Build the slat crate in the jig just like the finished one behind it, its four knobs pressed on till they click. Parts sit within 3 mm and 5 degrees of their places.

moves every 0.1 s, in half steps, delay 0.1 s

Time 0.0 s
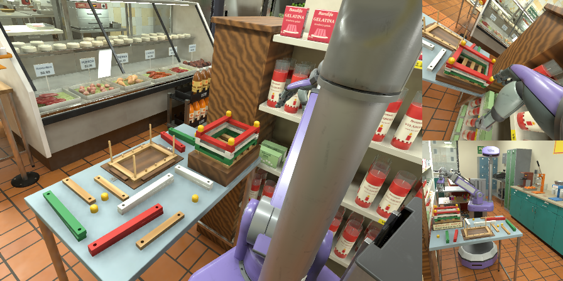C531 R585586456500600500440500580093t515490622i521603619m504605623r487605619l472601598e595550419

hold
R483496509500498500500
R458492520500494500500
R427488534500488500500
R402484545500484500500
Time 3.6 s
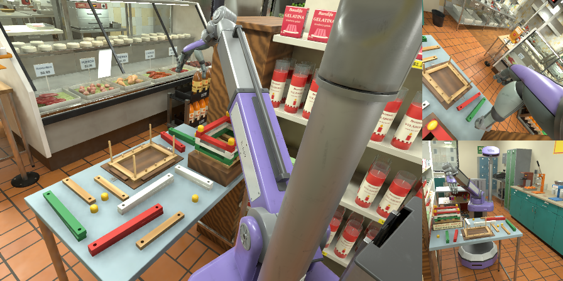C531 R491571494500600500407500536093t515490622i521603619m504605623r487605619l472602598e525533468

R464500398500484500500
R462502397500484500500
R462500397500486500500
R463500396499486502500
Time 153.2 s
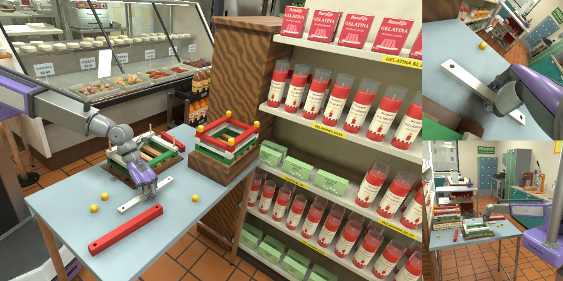C531 R463663423499600500580501439021t515529622i524565623m507565623r492531578l482532570e415607442

R498494499t502517494m499493497r500499496
R497470501i499491498r500499496l502499496
R497442501r500499496l501499496
R496412507r500499496l501499496
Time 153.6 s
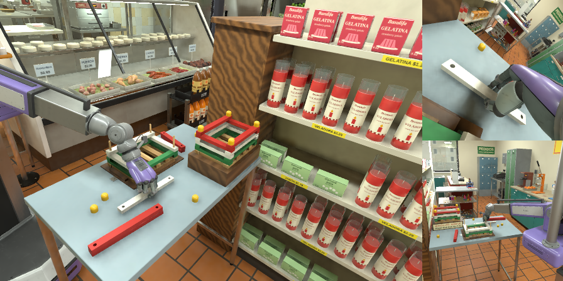C531 R463660423499600500580501439019t515531622i524565623m506565622r492530573l483531565e415606442

R497392517499500497500r500499496l501500496
R497386533r500499496
R498390552r500499496l501500498
R498404571r500499496l500500498
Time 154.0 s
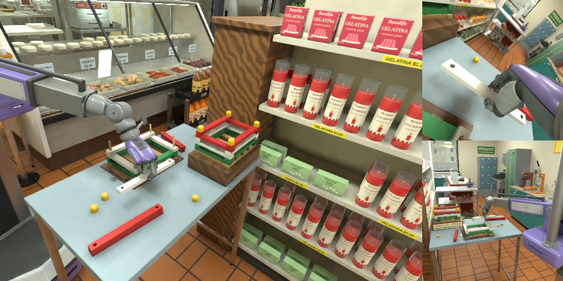C531 R463641427501600500580499439019t515531622i524565623m506565622r492529569l484530560e414590445

R497416586500498500500
R497432597r500500497l500501499
R497446605
R499464606
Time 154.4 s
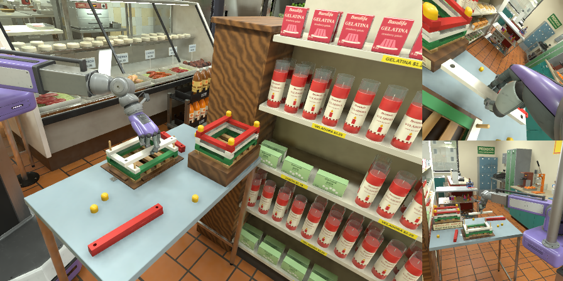C531 R463626444501600499580499440019t515531622i524565623m506565622r492528566l483530558e413577458

R498482596t501515495r499500497l501501499
R497506570501498498500
R498526540
R498534515
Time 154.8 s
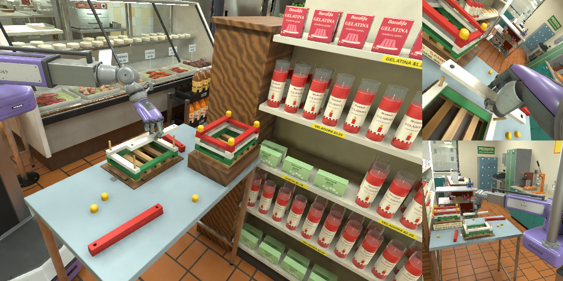C531 R463624460501600499580499440019t514531622i524565623m506565622r492528564l483531556e413574473

R498530503
R498518499
hold
hold
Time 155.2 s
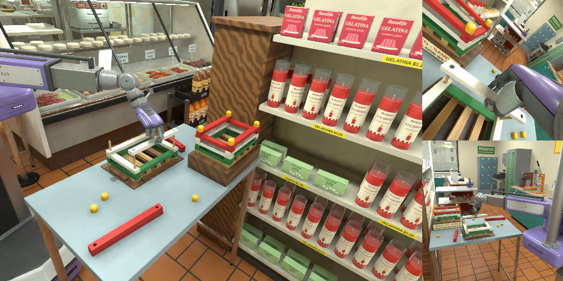C531 R463629461501600500581499441019t514531622i524565623m506565622r492528564l483531556e412579474

hold
hold
hold
R498496496
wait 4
R497502501500502500500
R496506502
